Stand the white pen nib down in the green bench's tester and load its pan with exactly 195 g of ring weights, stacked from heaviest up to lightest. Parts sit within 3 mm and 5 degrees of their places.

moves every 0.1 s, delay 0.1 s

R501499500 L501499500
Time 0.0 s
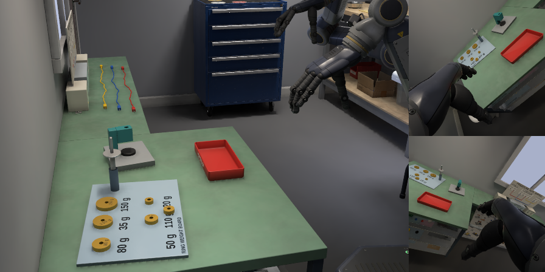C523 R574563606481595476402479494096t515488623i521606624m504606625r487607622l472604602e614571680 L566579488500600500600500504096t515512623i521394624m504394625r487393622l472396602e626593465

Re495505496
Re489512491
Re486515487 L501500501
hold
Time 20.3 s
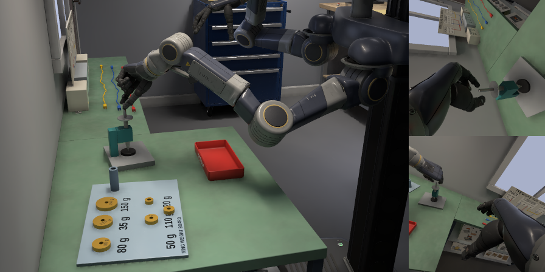C523 R510563620481595476402479494096t515488623i521606624m504606625r487607622l472604602e546575689 L447595547441579481536504407011t515472625i515435625m506456574r490460566l479461559e542594502

L501490471500492500500t500512500i500488500
L501509459499489500500t500516500i500484500
L500517454499489500500
L500518454499489500500e513509483
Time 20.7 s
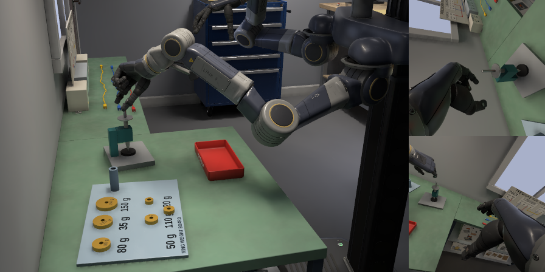C523 R510563620481595476402479494096t515488623i521606624m504606625r487607622l472604602e546575689 L447595533444578473547503412030t515484625i516422626m506456574r490460566l479461559e544594498

L500517455499488500500e513507484
L500518455499488500500
L500518455499489500500
L500519455499489500500
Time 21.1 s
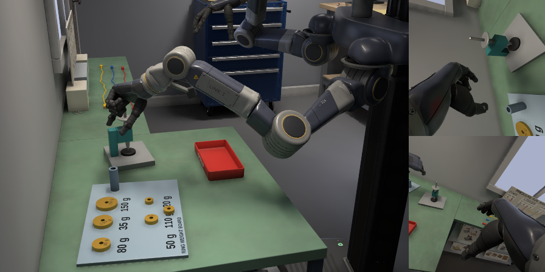C523 R510563620481595476402479494096t515488623i521606624m504606625r487607622l472604602e546575689 L446604510451578462564502423036t515488625i515418625m506456574r490460566l479461559e551600490

L500520455499489500500
L500521456499490500500
L500521456499491500500
L500522457499492500500e508504494
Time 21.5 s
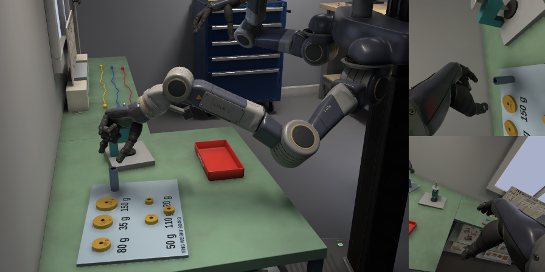C523 R510563620481595476402479494096t515488623i521606624m504606625r487607622l472604602e546575689 L446614490458578454575501434036t515488625i515418625m506456574r490460566l479461559e556604487

L500523458499493500500
L500523458499493501500
L500522461499494501500
L501520465499495500500
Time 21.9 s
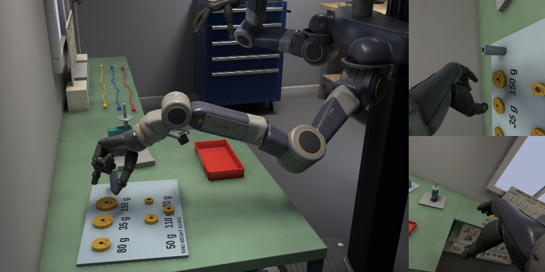C523 R510563619481595476402479494096t515488623i521606624m504606625r487607622l472604602e546575690 L446623473462577449581501441036t515488625i515418625m506456574r490460566l479461559e558605486

L501514473500496500500
L501509483500497500500
L501503493
L501500499
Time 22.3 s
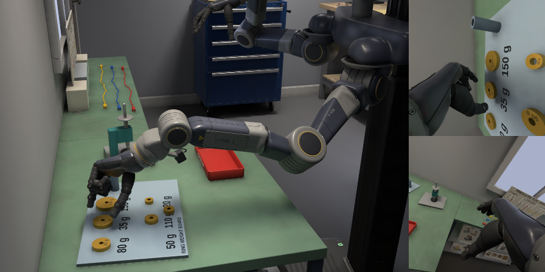C523 R510563619481595476402479494096t515488623i521606624m504606625r487607622l472604602e546575690 L446630462465578447584500446036t515488625i515418625m506456574r490460566l479461559e558606486

hold
hold
L501506501
L501513501
L501515501
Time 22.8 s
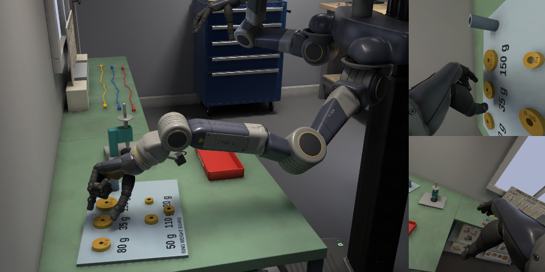C523 R510563619481595476402479494096t515488623i521606624m504606625r487607622l472604602e546575690 L446632462465577447584500446036t515488625i515418625m506456574r490460566l479461559e558606486

L501513501t500494500i500504500
L501508501t500493500i500505500
L501503501
Lt501495500i500505500
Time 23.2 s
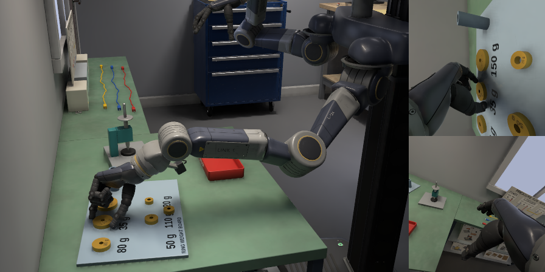C523 R510563620481595476402479494096t515488623i521606624m504606625r487607622l472604602e546575689 L446636462465577447584500446029t514483625i515422625m506456574r490460566l479461559e559609487

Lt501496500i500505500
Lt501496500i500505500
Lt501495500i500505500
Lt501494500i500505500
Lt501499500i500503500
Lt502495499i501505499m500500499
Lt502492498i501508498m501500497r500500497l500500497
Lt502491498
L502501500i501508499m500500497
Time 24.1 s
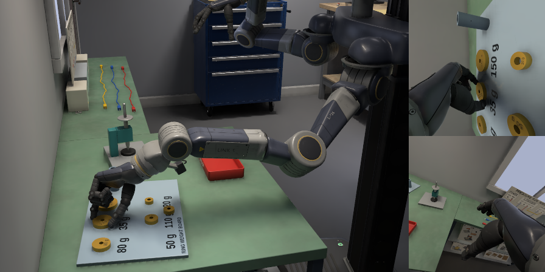C523 R510563620481595476402479494096t515488623i521606624m504606625r487607622l472604602e546575689 L446636462465577447584500446024t514480625i515426625m506456573r490460565l479461559e559609487

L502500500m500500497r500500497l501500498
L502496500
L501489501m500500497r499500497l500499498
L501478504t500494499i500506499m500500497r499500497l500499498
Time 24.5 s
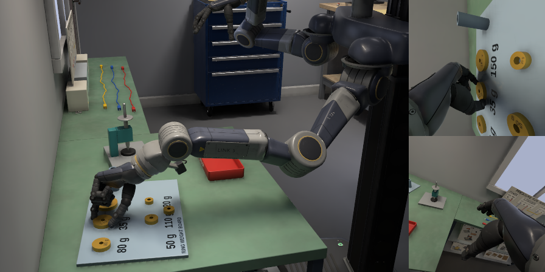C523 R510563619481595476402479494096t515488623i521606624m504606625r487607622l472604602e546575690 L446636462465577447584500446023t515479624i515426625m506456569r491460562l479461556e559609487

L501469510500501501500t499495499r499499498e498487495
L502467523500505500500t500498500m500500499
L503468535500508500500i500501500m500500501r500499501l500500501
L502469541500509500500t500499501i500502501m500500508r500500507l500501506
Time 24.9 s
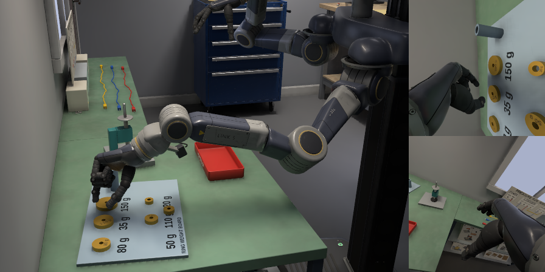C523 R510563619481595476402479494096t515488623i521606624m504606625r487607622l472604602e546575689 L446625467463577448582501443015t515474623i515432624m506456566r490459559l479460554e558605485

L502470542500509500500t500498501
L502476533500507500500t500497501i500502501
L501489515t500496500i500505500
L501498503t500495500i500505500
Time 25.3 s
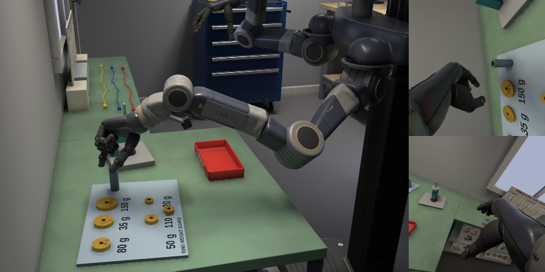C523 R510563620481595476402479494096t515488623i521606624m504606625r487607622l472604602e546575689 L446613484457577453574501433012t515472625i515434626m506457574r490459566l478461559e556602486

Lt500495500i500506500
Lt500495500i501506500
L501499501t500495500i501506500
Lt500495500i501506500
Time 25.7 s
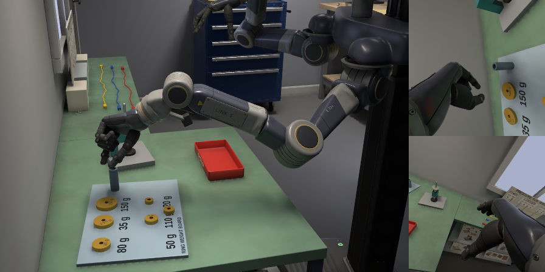C523 R510563619481595476402479494096t515488623i521606624m504606625r487607622l472604602e546575689 L446612485457577453574501433002t515466625i516441626m506456574r490459566l478461560e556602486

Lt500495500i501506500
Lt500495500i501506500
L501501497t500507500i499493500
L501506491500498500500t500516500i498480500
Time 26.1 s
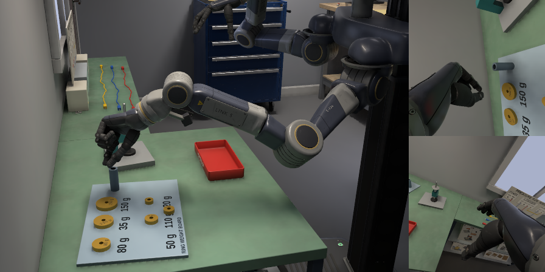C523 R510563619481595476402479494096t515488623i521606624m504606625r487607622l472604602e546575689 L446612485457577453574501433000t515461625i517447626m506456574r490459566l478461560e556602486

L501512483500496500500t500524500i498474500
L501520473500494500500t500522500i499477499
L501525466500493500500
L500526465500493500500
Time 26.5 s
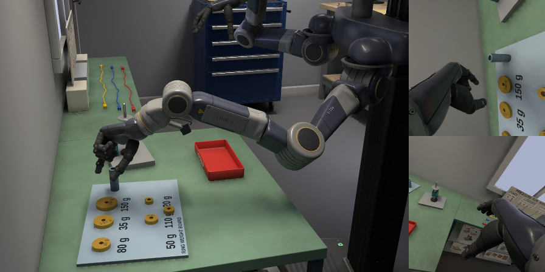C523 R510563620481595476402479494096t515488623i521606624m504606625r487607622l472604602e546575689 L446618477460577451578501437027t515482625i515423626m506456574r490459566l478461560e557604486

L500523469500493501500
L501517477499495501500
L502509486499497500500
L501503494
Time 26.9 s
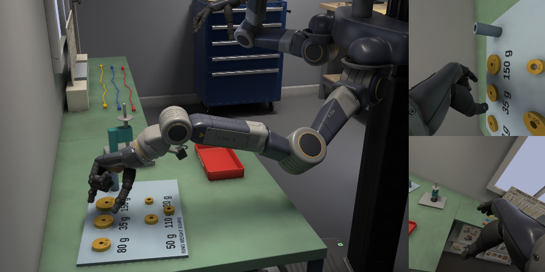C523 R510563619481595476402479494096t515488623i521606624m504606625r487607622l472604602e546575689 L446629463465577447584501445037t515489625i515418625m506456574r490459566l478461560e558607486

hold
hold
hold
hold
L502504502
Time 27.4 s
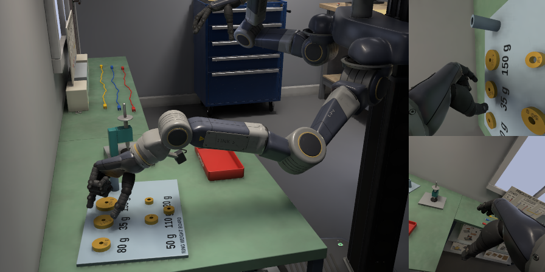C523 R510563619481595476402479494096t515488623i521606624m504606625r487607622l472604602e546575689 L446629462465577447584500446037t515489625i515418625m506456574r490459566l478461560e558607486

L502508502
L502510501
L502511501
L502510501
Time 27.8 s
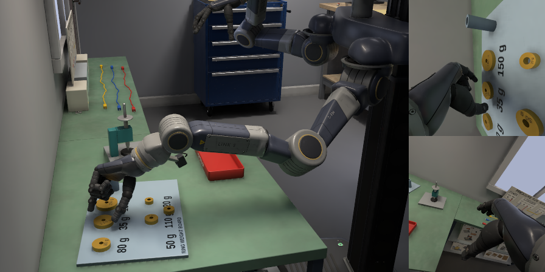C523 R510563619481595476402479494096t515488623i521606624m504606625r487607622l472604602e546575689 L446633462465577447584500446037t515489625i515418625m506456574r490459566l478461560e559608487

L501507501t500494500i500504500
L501505501i500505500
L501502501t500494500i500505500
Lt500495500i500505500
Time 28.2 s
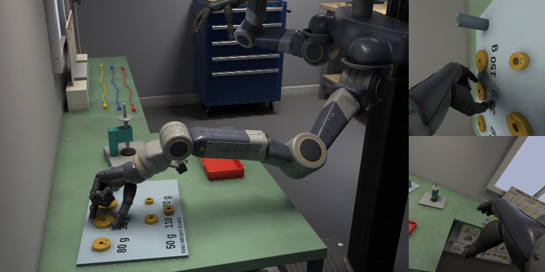C523 R510563619481595476402479494096t515488623i521606624m504606625r487607622l472604602e546575689 L446636462465577447584500446032t515486625i515420625m506456574r490459566l478461560e559610487

Li500505500
Lt501496500i500505500
Lt501495500i500505500
L501500500t501495500i500505500
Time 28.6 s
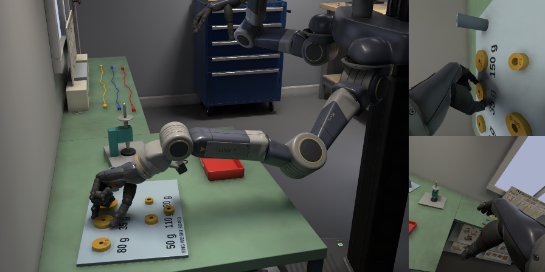C523 R510563620481595476402479494096t515488623i521606624m504606625r487607622l472604602e546575689 L446636463465577447584500446024t514481625i515426626m506456574r490459566l478461560e559610487

Lt501498500i500502500
Lt502494499i501506499m500500499r500500499l501500499
Lt502492498i501508498m500500497r500500497l501500497
hold
Lt502491499i501509499m500500497r500500497
Lm500500497r500500497l500500498
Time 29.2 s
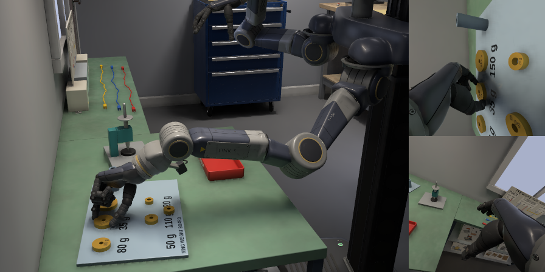C523 R510563619481595476402479494096t515488623i521606624m504606625r487607622l472604602e546575689 L446636462465577447584500446023t514480624i515427625m506456571r490459563l479461557e559610487

L501495500
L501489501m500500497r500500497l500500498
L501478504t500493499i501507499m500500497r500500497l501499498e498489496
L501469510500501501500t499494499i501506499r500499498l500499498
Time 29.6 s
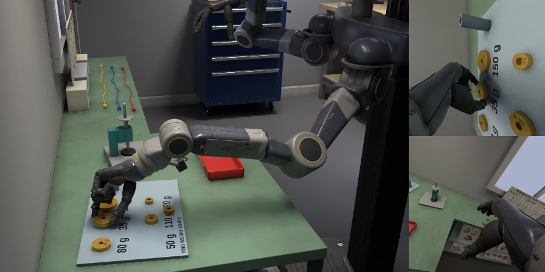C523 R510564619481595476402479494096t515488623i521606624m504606625r487607622l472604602e546575689 L446634463465577447584500446023t515480625i515427626m507456568r490460560l479461555e559610487

L502465523500505501500l500499499
L502467536500508500500r500499501l500500501
L502468541500509500500m500500501
L502469542500509500500t500493499i500507499
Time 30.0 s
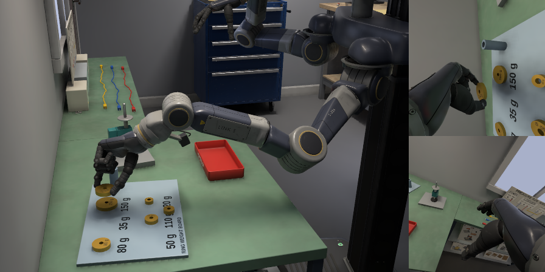C523 R510563619481595476402479494096t515488623i521606624m504606625r487607622l472604602e546575689 L446620474460577450579501439023t515480625i515427626m507456567r490459559l478460554e558606486

L502470543500509500500t500492499i501508499m500499500r500500499l500500499
L502469543500509500500t500491498i501509498m500499498e490486504
L502469542500509500500r500499498l500499498e489484505
L502470543500509500500e488485508
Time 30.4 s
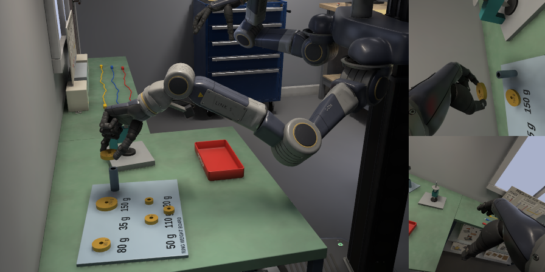C523 R510564619481595476402479494096t515488623i521606624m504606625r487607622l472604602e546575689 L447606493454577456570501428024t515480625i515428626m507455566r490459559l478460553e555601487

L502473545500509500500m500500499e487486510
L502477546500509500500
L502481547500510500500
L502484548501511500500
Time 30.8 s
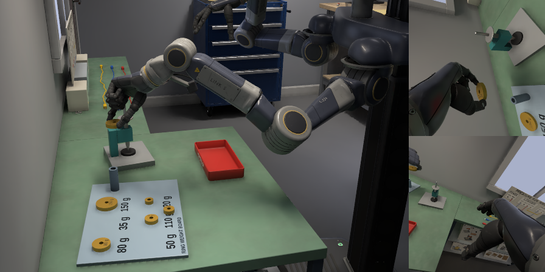C523 R510563620481595476402479494096t515488623i521606624m504606625r487607622l472604602e546575689 L447596514448577462559500419024t515480624i515428625m507455565r490458558l478459552e550595491

L503489549500511500500
L503494550500511500500
L502497548500510500500e489496517
L502499543500509500500e490494515
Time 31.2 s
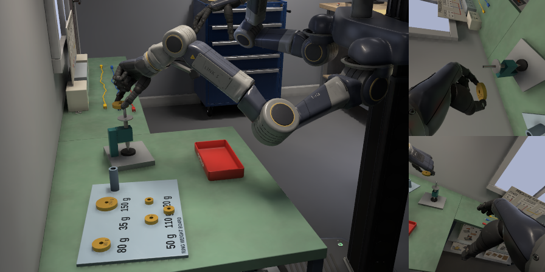C523 R510563620481595476402479494096t515488623i521606624m504606625r487607622l472604602e546575689 L447592538442577473543500410024t515480624i515428625m507455565r490458558l478459552e543593500

L502499532500507500500
L501499521501505500500
L501499510
hold
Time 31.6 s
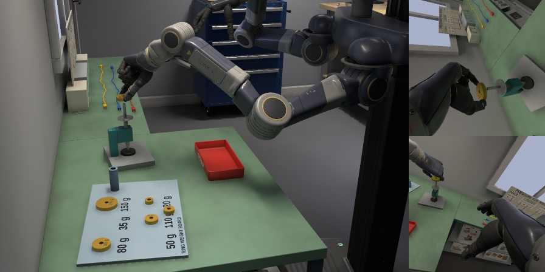C523 R510563620481595476402479494096t515488623i521606624m504606625r487607622l472604602e546575689 L447592549441577477536501407024t515480624i515428625m507455565r490458558l478459552e541592503

hold
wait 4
L502499499
hold
hold
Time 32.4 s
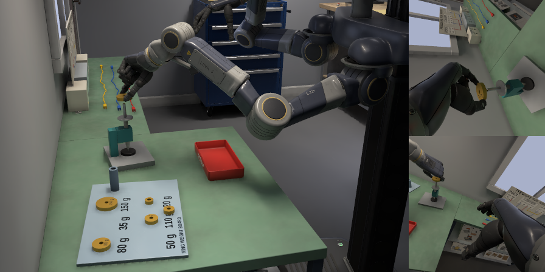C523 R510563620481595476402479494096t515488623i521606624m504606625r487607622l472604602e546575689 L447592549441577478536501407024t515480624i515428625m507455565r490458558l478459552e541592503

L501499500
L500501501499500500500
L499506502
L499508502499500500500
L500508500
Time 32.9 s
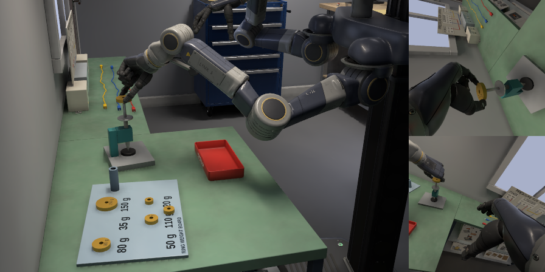C523 R510563620481595476402479494096t515488623i521606624m504606625r487607622l472604602e546575689 L447594549441577477536500407024t515480624i515428625m507455565r490458558l478459552e541592504

L501507499
L502508499500500501500
L502512500
L502516500
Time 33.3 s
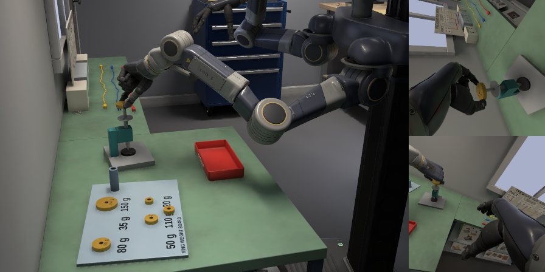C523 R510563620481595476402479494096t515488623i521606624m504606625r487607622l472604602e546575689 L446599549440577477536500407024t515480624i515428625m507455565r490458558l478459552e542596503

L503517500500500501500
L503514500
L502510499
hold
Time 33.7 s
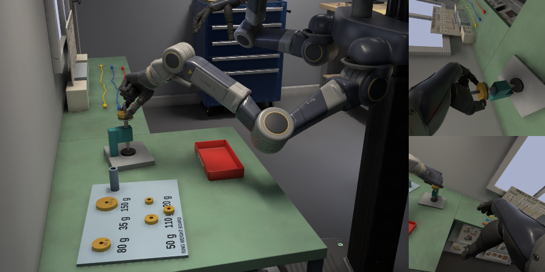C523 R510563620481595476402479494096t515488623i521606624m504606625r487607622l472604602e546575689 L447605549439576477536500407024t515480624i515428625m507455565r490458558l478459552e543601503

hold
hold
Lt500496500i500504500
Lt499500500i500501500
Lt500502500i500499500
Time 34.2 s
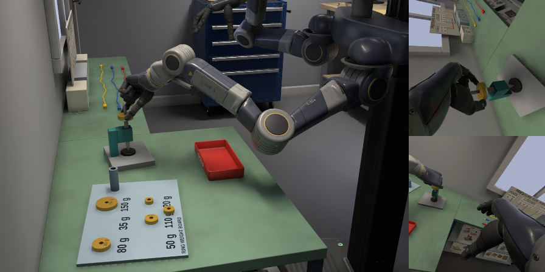C523 R510563620481595476402479494096t515488623i521606624m504606625r487607622l472604602e546575689 L447606549440576477536500407024t514481624i515427626m507455565r490458558l478459552e544601502

Lt500503500i500497500
Lt500503500i500496500
Lt500507500i500492500m500501502r500500502l500500502
Li500493500m500501505
Lt501505500m500500506r500503504l501503503
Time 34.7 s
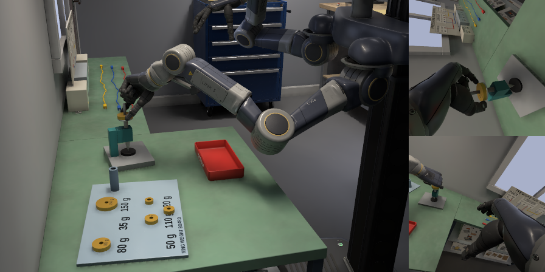C523 R510563620481595476402479494096t515488623i521606624m504606625r487607622l472604602e546575689 L447606549439576477536500407033t514487625i515421626m507456566r490458559l478459553e544601502

Lm500500506r500502504l501502503
Li500499500m500500505l500500503
Lr500500502l500500503
L501499500r500500502
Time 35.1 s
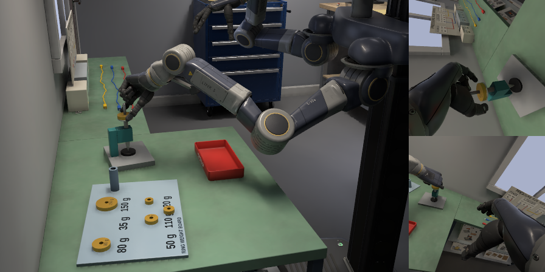C523 R510563620481595476402479494096t515488623i521606624m504606625r487607622l472604602e546575689 L447606549439576477536500407038t515490625i515418626m507456573r490460563l478460557e544601502

L504495501r500500502
L510488503r500500502l500500501
L518480501
L526474495
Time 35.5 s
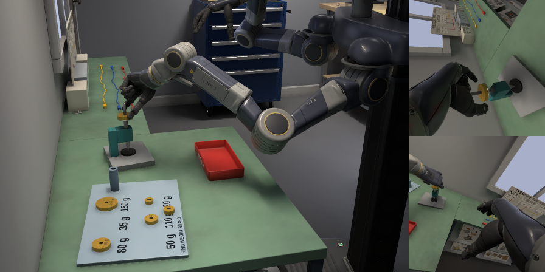C523 R510564620481595476402479494096t515488623i521606624m504606625r487607622l472604602e546575689 L449603549440576477536500407038t515490625i515417626m507456574r490460565l478461559e544601502

L529479481501499500500t500495500i500505500e511496480
L525491462501498499500
L521500450501498499500
L520503448501498499500t500496500i500504500
